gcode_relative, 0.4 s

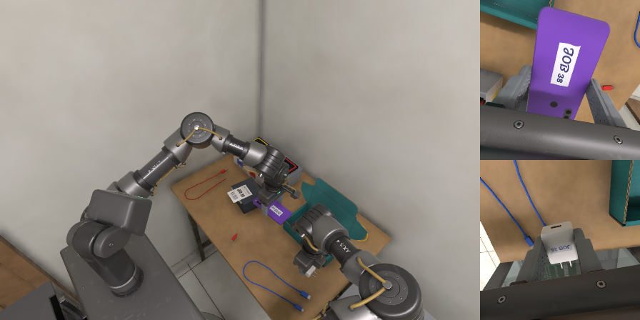R 494 -174 121, 1 0 -100, 100 3 1, 35. L 569 58 152, 1 0 -100, -100 -3 -1, 70. Base. Camera 86 -345 1018, 45 55 -70, 75 -66 -3

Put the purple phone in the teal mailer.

T1 G91 G1 X1.9 Y-0.9 Z-1.0 A0.0 B0.0 C0.0 S26.9
T2 G91 G1 X1.8 Y-0.5 Z-0.8 A0.0 B0.0 C0.0 S60.2
M100 (base) 38.4 -1.9 -6.0
